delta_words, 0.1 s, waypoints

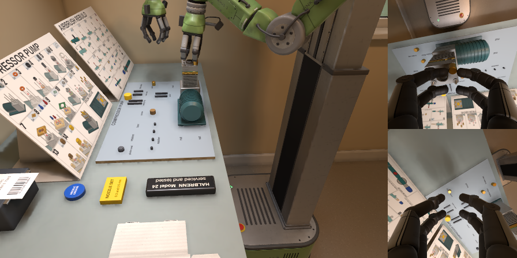R -158 269 1094, 0 100 0, 89 0 -45, 26, tips 18 -21 147, 18 21 147, -18 21 147, -18 -21 147. L -13 278 854, -12 99 1, -14 0 -99, 14, tips 19 15 131, 18 -15 131, -18 -14 131, -18 15 130. Base. Camera 1278, 0 55 84, 100 0 0

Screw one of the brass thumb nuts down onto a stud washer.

R right 0 tipaway 0t500500499i500501500m500500501r500500500 L right 4 down 1 near 13 ccw 44 open 1t500500500i500500500m500500500r500500500 B500500500
